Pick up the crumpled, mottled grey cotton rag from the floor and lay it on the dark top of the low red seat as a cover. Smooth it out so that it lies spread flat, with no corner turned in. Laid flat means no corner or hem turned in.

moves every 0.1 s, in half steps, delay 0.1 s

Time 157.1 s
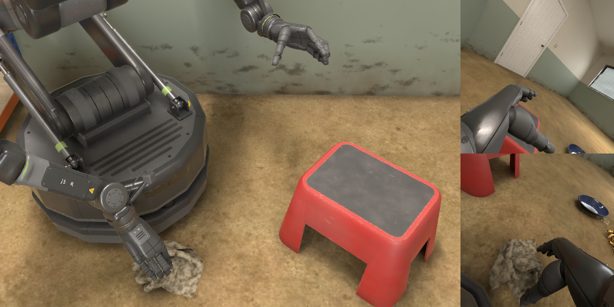C545 R446749414494597524571521433096t515491624i521600626m504603625r488604622l472601604e380639402 L537661492498518402402520506096t515512623i521394624m504394625r487393622l472396602e478605579

R500550500t500506500i500500499m500495500r500495500l500496502
R501560497499500498500t500505500m500495500r500495500l500495502
R502560499t500506500m500495500r500495500
R502550499t500506500i500505498m500495500r500495500l500497501
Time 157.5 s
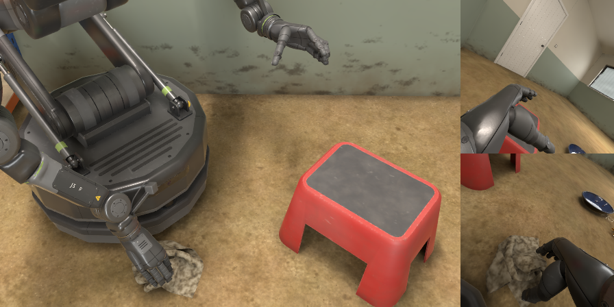C545 R446760414495597524572521433082t515499624i521595627m504596625r488597622l472594607e386643409 L537661492498518402402520506096t515512623i521394624m504394625r487393622l472396602e478605579

R502538496t500506500i500509498m500495500r500495500l500495501
R498530501t500506500m500495500r500495500l500492501
R495518503t500506500m500495500r500495500l500492501
R495508506t500505500m500495500r500495500l500494500
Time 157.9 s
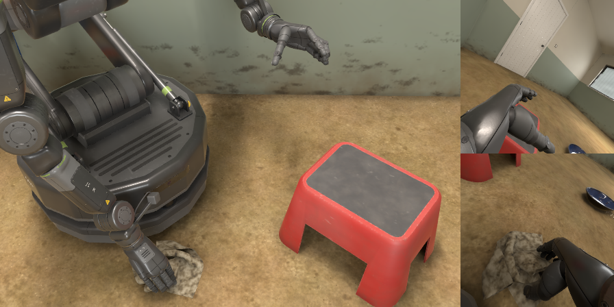C545 R446767414495597525571521433074t515506624i521601626m504590625r488590622l472586609e397645419 L537661492498518402402520506096t515512623i521394624m504394625r487393622l472396602e478605579

Rt500505500m500495500r500495500l500495500
Rt500505500m500495500r500495500l500495500
R499500498t500504500m500495500r500495500l500494500
Rt500504500m500495500r500495500l500494500
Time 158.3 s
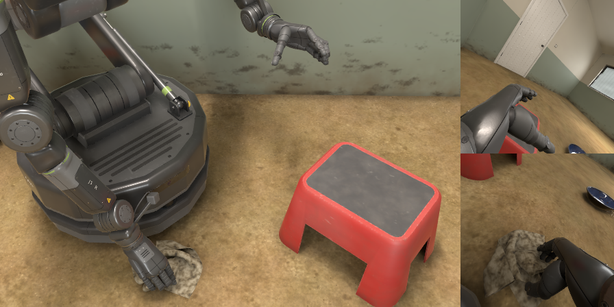C545 R445768414495597524572521433066t515512624i521602625m504584625r488584622l472579609e398646421 L537661492497518402402520506096t515512623i521394624m504394625r487393622l472396602e478605579

R500500500t500503500m500495500r500495500l500495500
R498500501t500503500m500495500r500495500l500495500
Rt500503500m500495500r500495500l500495500
R498500501t500503500m500495500r500495500l500495500
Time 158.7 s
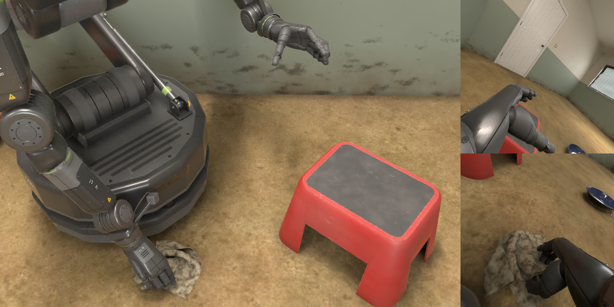C545 R445768414495597524572521433059t515516624i521602625m504578625r488578622l472572609e399646421 L537661492498518402402520506096t515512623i521394624m504394625r487393622l472396602e478605579

Rt500503500m500495500r500495500l500495500
R500500500t500503500m500495500r500495500l500495500
R500500500t500503500m500495500r500495500l500495500
Rt500503500m500495500r500495500l500495500
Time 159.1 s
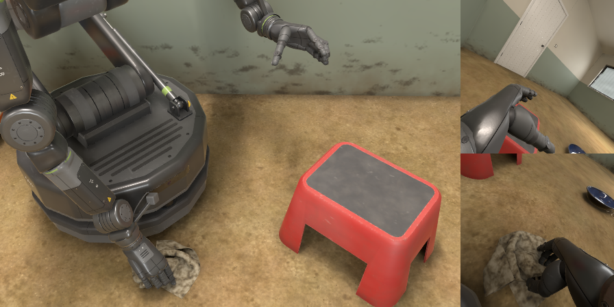C545 R445769414495597524572520433053t515519624i521602625m504572625r488572622l472566609e400646421 L537661492498518402402520506096t515512623i521394624m504394625r487393622l472396602e478605579

R499500503t500503500m500495500r500495500l500495500
Rt500503500m500495500r500495500l500495500
R498500501t500503500m500495500r500495500l500495500
Rt500503500m500495500r500495500l500495500
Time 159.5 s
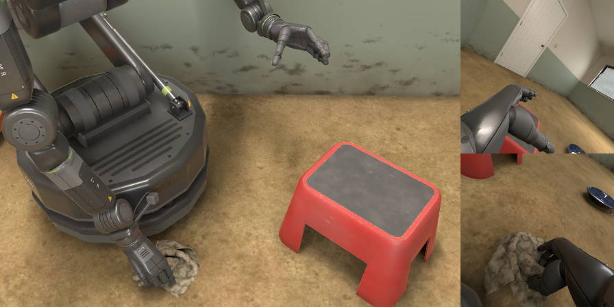C545 R445769415495597524572521433047t515523624i521602625m504566625r488565622l472560609e400646422 L537661492498518402402520506096t515512623i521394624m504394625r487393622l472396602e478605579

R498500501t500504500m500495500r500495500l500495500
Rm500495500r500495500l501495500
R498502501t500504500m500494500r500495500l501495500
Rt500504500m500494500r500495500l500495500
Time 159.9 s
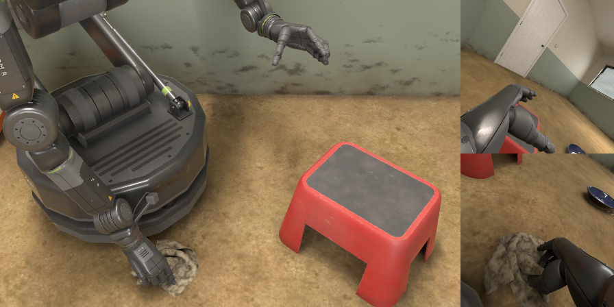C545 R445769415495597524572520433040t515526624i521602625m504560626r488559622l472553609e401646422 L537661492498518402402520506096t515512623i521394624m504394625r487393622l472396602e478605579

Rt500504500m500494500r500495500
R498500501t500504500m500494499r500495500l500498500
Rt499504500m500494499r500495500
R498500501t499504500m500494499r500495500
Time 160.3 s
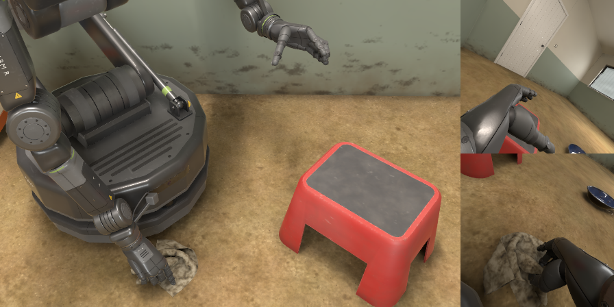C545 R445769415495597524572520433033t516530624i521602625m504554626r488553622l472549609e402645422 L537661492498518402402520506096t515512623i521394624m504394625r487393622l472396602e478605579

Rt500505500m500494500r500495500
R498500504t500505500m500493499
R497496507501500502500t500506500
R498486504t500507500m500496498
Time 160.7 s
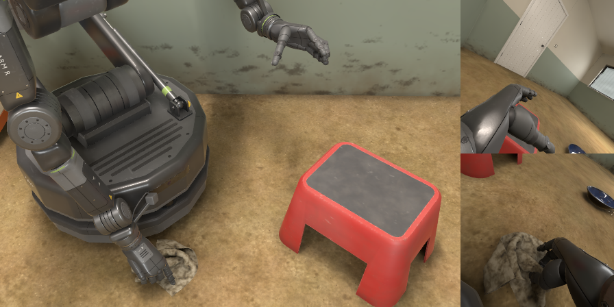C545 R444770415495597524572520433029t515533625i520602625m504552628r488548622l472549609e402645422 L537661492497518402402520506096t515512623i521394624m504394625r487393622l472396602e478605579

R499480496500500500500t500508499
R501476494t500511497i500498501m501494497r499509501l499506501e454498486
R503464493t502527489i500488503m501488494r500521500l500522500e445494473
R503444493t504539478i500479503m502484491e430486451
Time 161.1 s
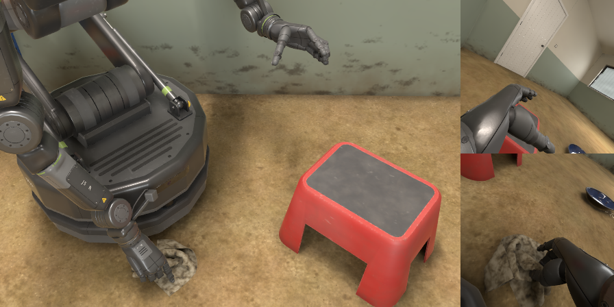C545 R444766415495597524571521433024t516538625i520601626m504552628r487552622l472552610e394646420 L537661492498518402402520506096t515512623i521394624m504394625r487393622l472396602e478605579

R503428491t504539476i500478502m502483490e427478434
R505418489t501523484i500485501m503486492e436472432
R507416485t499505497m501495497e445470436
R507414483
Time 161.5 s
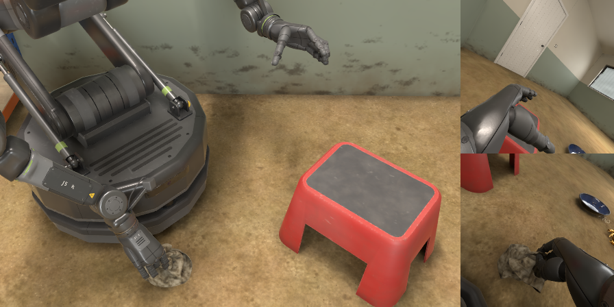C545 R445752412494597524571520433000t521569610i521583629m505540621r488568622l472571609e380642409 L537661492498518402402520506096t515512623i521394624m504394625r487393622l472396602e478605579

R507426485
R507442485
R506462491
hold
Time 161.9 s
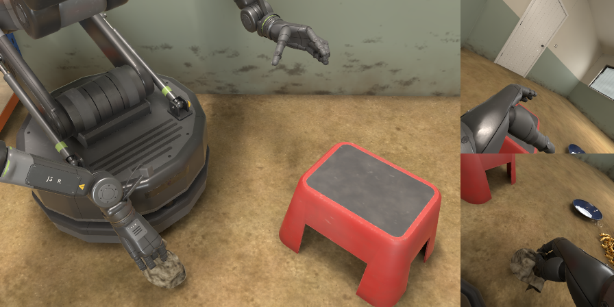C545 R446739410494597524571521433000t521568611i521584629m505540621r488568622l472571609e373637399 L537661492498518402402520506096t515512623i521394624m504394625r487393622l472396602e478605579

hold
hold
R500498500
hold
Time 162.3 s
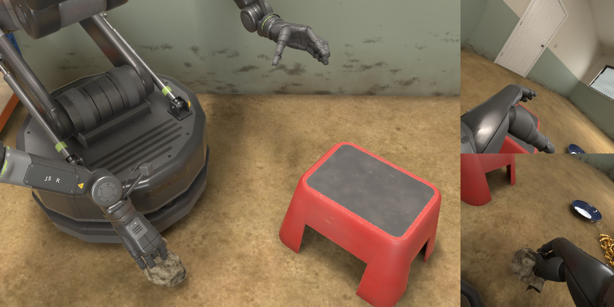C545 R447737409495597524572521433000t521568611i521584629m505540621r488568622l472571609e372636398 L537661492498518402402520506096t515512623i521394624m504394625r487393622l472396602e478605579

hold
hold
hold
hold
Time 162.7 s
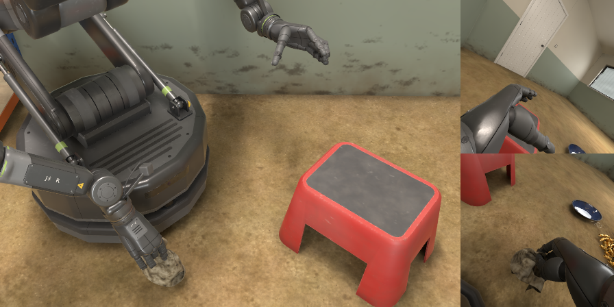C545 R447737409495597524572521433000t521568611i521584629m505540621r488568622l472571609e372636398 L537661492497518402402520506096t515512623i521394624m504394625r487393622l472396602e478605579

hold
hold
hold
hold
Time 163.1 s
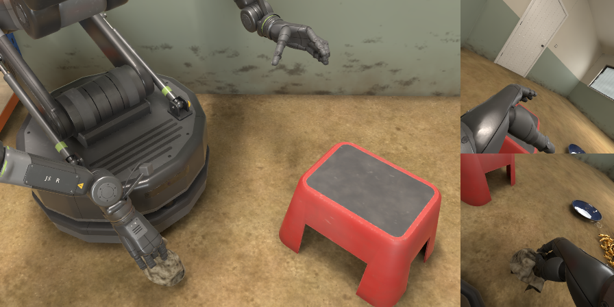C545 R446737409495597524572521433000t521568611i521584629m505540621r488568622l472571609e372636398 L537661492498518402402520506096t515512623i521394624m504394625r487393622l472396602e478605579

R502480496504500495500 L496500483501506502500t500498501i500502501m500502500r500502500l500501501
R506460488508502490500 L490506465502512503500t500493501i500507501m500508500r500508500l500505503
R511432478510506483500 L484512438503522505500t500489501i500511501m500512500r500512500l500508504
R516414474513508476500e457460462 L480518422505528507500t500488500i500513500m500512500r500512500l501508504
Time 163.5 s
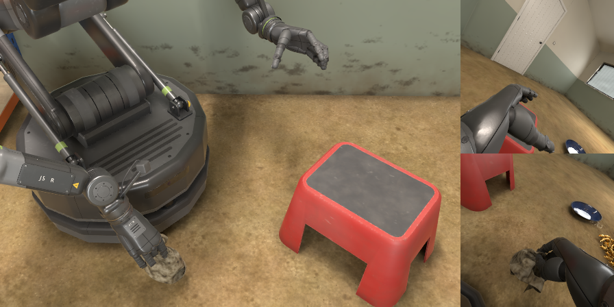C545 R447732408499596527572520433000t521568611i521584629m505540621r488568622l472571609e370634396 L536662487492519402402519512093t515507624i521400626m504399625r488398622l472399604e480605578

R517400471515510473500e451452458 L478520408504532509500t500488500i500511500m500512500r500512500l501508504
R518396470517510471500 L476522402506534508500i500506500m500507500r500507500l500506503
R518394470518510470500 L475522401506536508500t500487500i500506500m500504500r500507500l500508502
R518392470518508470500 L475522398506536508500t500497500i500502500m500502500r500502500l500505501
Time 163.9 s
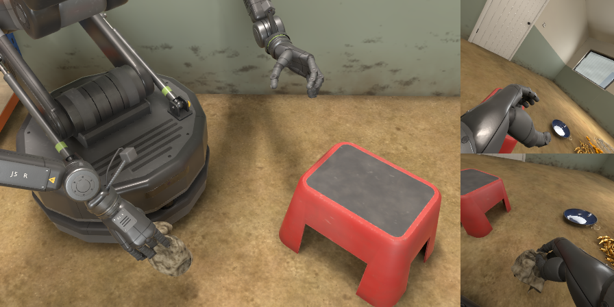C545 R452713403518591536570514430000t521568611i521583629m505540621r488568622l472571609e361626389 L530666468469521407407512534067t515494624i521412625m504412625r488412622l472408608e493610573

R521394474518508470500 L475522398507536510500t500496500i500502500r500504500l500504500
R524394478517508471500 L476522399507534510500t501482498i500510499m500507499l499500499
R526394482517510471500 L478522406506534508500t499500500i500502500m500502500r500502500l499495499
R529394485518510470500e478468486 L478520413506530508500t500504500m500502500l499497498
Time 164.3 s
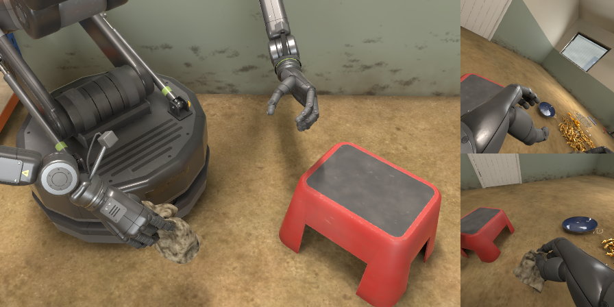C545 R457691398538581545568509428000t521568611i521583629m505540621r488568622l472571609e353617384 L525671449447521418417505555048t516481624i521420625m504416625r488416622l473417611e510616561

R531396488518510470500 L483514429506524505500
R532394487518510470500 L485510450505518504500i500499500l500502500
R531396488517510471500 L493504476l499498499
R532396490517508471500 L497500492t500501500l499496498
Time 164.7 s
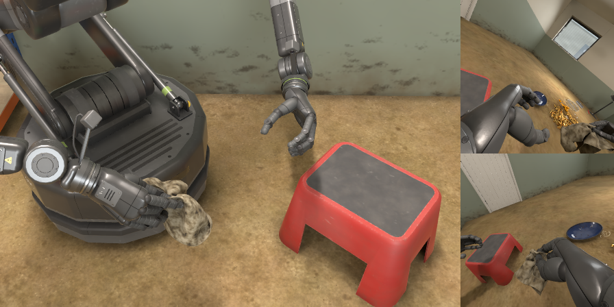C545 R464670395556565551564505424000t521568611i521583629m505539621r488568622l472571609e349611382 L521675436434521428427500568058t515489624i521417625m504416625r488416622l473419611e521620548

R534400496518508470500 Ll499495498
R539402500519510467500 Ll499496498
R543414509519512467500 Ll499496498
R546428517519512467500 Ll499496498
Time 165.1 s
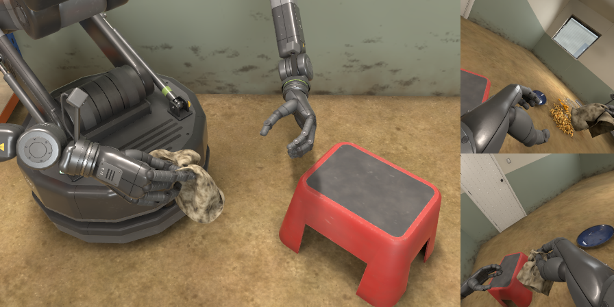C545 R472650395571546554560502420000t521568611i521583629m505539621r488568622l472571609e347611384 L521675436433521428427500568058t515490624i521417625m504416625r488416622l473418611e522620547

R545440522517510469500 Ll499496498
R543448524517510471500
R535458519513508476500
R525472515510506483500
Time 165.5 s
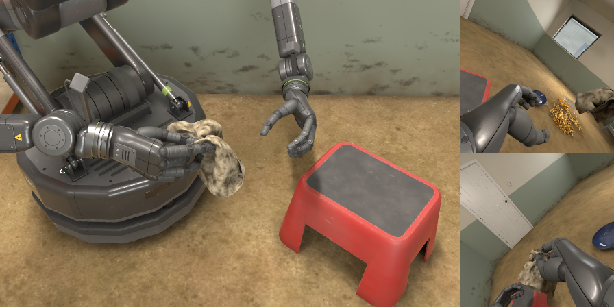C545 R481637399581524553555500416000t521568611i521583629m505539621r488568622l472571609e350623395 L521675436433521428427500568058t515490624i521417625m504416625r488416622l473418611e522620547

R513484508
hold
hold
hold
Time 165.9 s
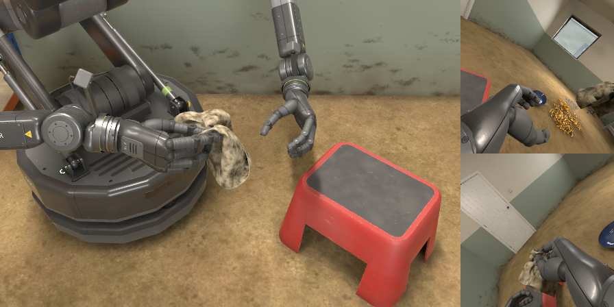C545 R484634400583518552553500415000t521568611i521583629m505539621r488568622l472571609e353628400 L521675436433521428427500568058t515490624i521417625m504416625r488416622l473418611e522620547

hold
hold
hold
R497498502 L497496499
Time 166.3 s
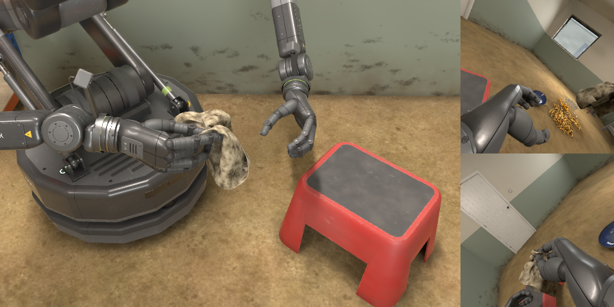C545 R484634400583518552553500415000t521568611i521583629m505539621r488568622l472571609e353628400 L521675436433521428427500568058t515490624i521417625m504416625r488416622l473418611e522620547

hold
hold
hold
hold
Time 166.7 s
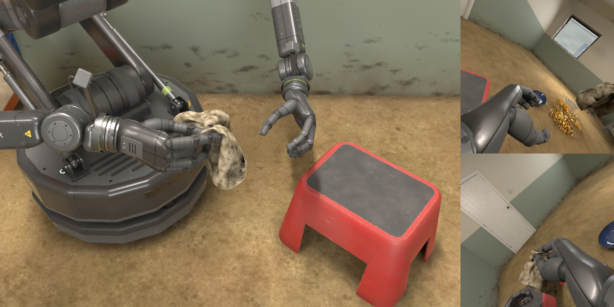C545 R484634401583518552553500415000t521568611i521583629m505539621r488568622l472571609e353628400 L521674436433521428427500568058t515490624i521417625m504416625r488416622l473418611e522620547

hold
hold
hold
hold
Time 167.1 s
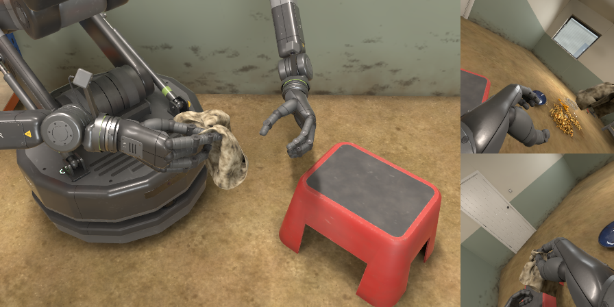C545 R484634401583518552553500415000t521568611i521583629m505539621r488568622l472571609e353628400 L521674436433521428427500568058t515490624i521417625m504416625r488416622l473418611e522620547

R499498503500506500500 L483486493498494501500t500498500i500501500m500501500r500501500l499494498
R498498504500514500500e502522545 L463474482497486502500t500493500i500507500m500507500r500507500l499498498
R497498507501524497500 L437456468496476501500m500508500r500508500l499503498
R496496505501532497500 L423444459496470501500t500489499m500503500r500506500l500506499
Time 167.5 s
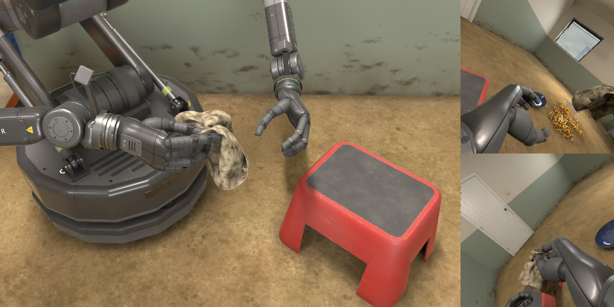C545 R484634401586518547548500412000t521568611i521583629m505539621r488568622l472571609e353630404 L517671433438519424423500563051t515486624i521421625m504420625r488420622l473416610e519622549

R497498507500536500500 L411438452495466503500t500499500m500501500r500501500l500498499
R496498505500538500500 L408436452495464503500t500497500i500504500m500505500r500504500l500501500
R498500504500538500500 L411438452495464503500t500492499i500506499m500504499l500506500
R499498506500536500500 L416440456497466502500t502474493i500514497m500507498l500507500
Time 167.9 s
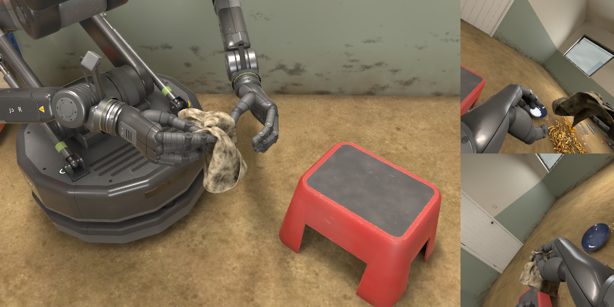C545 R484634401595517525525500403000t521568611i521583629m505539621r488568622l472571609e356637430 L500659423457516411410500544040t515481624i521426625m504425625r488425622l472419609e488633551

R499498506500528500500 L433452464497474502500t500501500i500501500m500500501l500502500
R499498503500520500500 L452464473496480501500t500493499i500505500m500504500l500501500
R499500503500510500500 L475480485t499514503i500494501m500499501
R501498502 Li500496501
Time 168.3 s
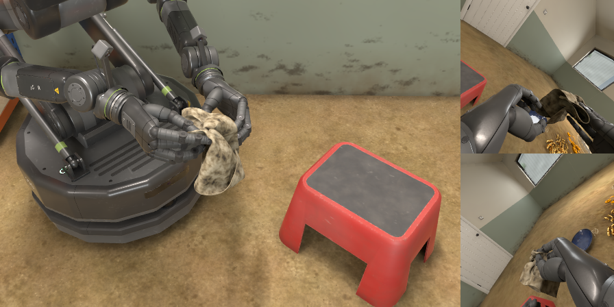C545 R484634401598517508508500400000t521568611i521583629m505539621r488568622l472571609e365638455 L489651416473514405404500528024t516470623i521433625m504429625r488427622l472424609e453635541

L497498499500500500500
hold
hold
hold
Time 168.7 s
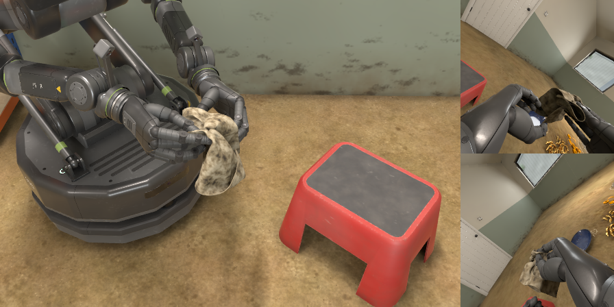C545 R484634401598517507507500400000t521568611i521583629m505539621r488568622l472571609e366637457 L488651416473514405404500527036t515479624i521428626m504428625r488427622l472425609e450635540

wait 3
L496498488t500496501i500505500m500504500r500505500l500504500
L492500474i500506500m500505500l500505500
L488502458t500495500i500506500r500505500l500505500
L485504450t500495500i500506500m500505500r500505500l500505500
